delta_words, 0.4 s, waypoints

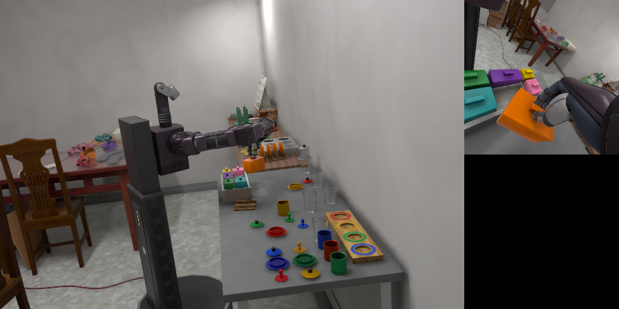R 45 561 2050, -6 100 0, -57 -3 82, 7, tips 12 29 105, 20 47 106, 5 49 105, -8 37 47, -18 35 43. Base. Camera 752, -3 25 97, 99 11 0

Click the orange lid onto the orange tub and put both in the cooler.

R left 52 away 12 ccw 34 close 7t502515495i498491497m500495498r500500500l501499501
